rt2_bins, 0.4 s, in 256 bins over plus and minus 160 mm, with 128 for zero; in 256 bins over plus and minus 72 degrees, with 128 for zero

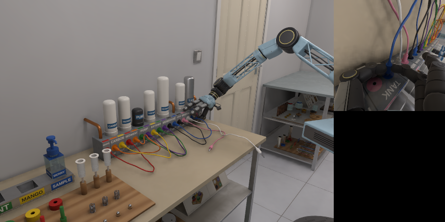R 694 557 848, -17 72 -67, -39 58 72, 7, tips 0 -18 157, 30 95 176, 0 13 159, -30 95 176. Base. Camera -698 1157 1415, 91 -27 -33, -29 -96 0

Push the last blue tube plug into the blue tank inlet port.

0 132 130 128 128 128 128 255 128 128 128 128 128 128 128 128 127 128 128 128 128 128 128
